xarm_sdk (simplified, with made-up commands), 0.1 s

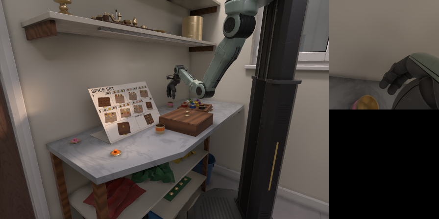R 412 -575 100, -1 2 -100, 39 -92 -2, 71, tips 19 11 149, 31 101 150, 9 101 150, -14 48 80. Base. Camera 383 941 402, 6 -96 -27, -100 -6 0
arm.set_servo_cartesian([411.9, -574.6, 100.5, -178.9, 0.1, 23.2])
arm.set_gripper_position(521)
arm.move_thumb(19.2, 11.2, 148.8)
arm.move_index(31.1, 101.1, 150.2)
arm.move_middle(8.5, 100.8, 149.8)
arm.move_ring(-13.7, 48.4, 79.8)
base.move(0.0, 0.0, 0.0)

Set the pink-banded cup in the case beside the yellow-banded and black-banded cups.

arm.set_servo_cartesian([421.2, -580.3, 83.9, -180.1, 0.0, 24.2])
arm.set_gripper_position(523)
arm.move_thumb(19.3, 11.5, 148.8)
arm.move_index(31.1, 101.2, 150.2)
arm.move_middle(8.5, 101.0, 149.8)
arm.move_ring(-13.7, 48.3, 79.2)
base.move(0.1, 0.0, 0.0)
